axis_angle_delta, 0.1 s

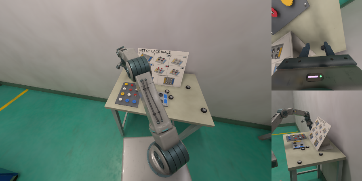R 722 180 55, 21 -19 -96, 62 79 -2, 50. Base. Camera 2 147 582, 67 -3 -74, -4 -100 0

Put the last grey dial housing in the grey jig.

position: 5.1 -1.0 -0.1; rotation: -0.28 -0.61 -0.74 4.0
base: 0.0 0.0 0.0
